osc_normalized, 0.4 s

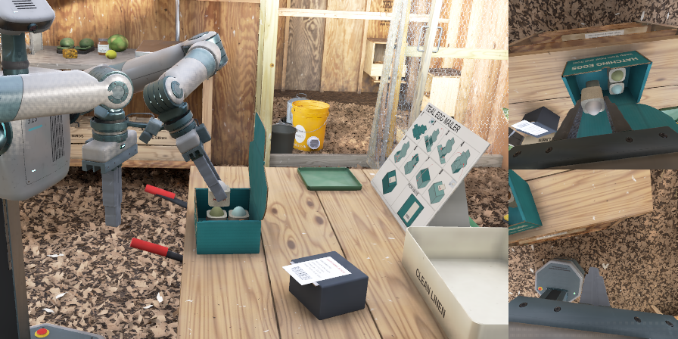R 500 -338 1012, 0 0 -100, 0 -100 0, 0. L 619 -51 985, 46 19 -87, -39 92 0, 48. Base. Camera 1038 -1306 1510, -24 91 -33, 96 27 5

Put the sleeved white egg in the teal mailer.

[0.000, 0.000, 0.000, 0.000, 0.000, 0.000, 1.00, -0.002, 0.009, -0.132, 0.000, 0.000, 0.000, 0.30, 0.000, 0.000, 0.000]
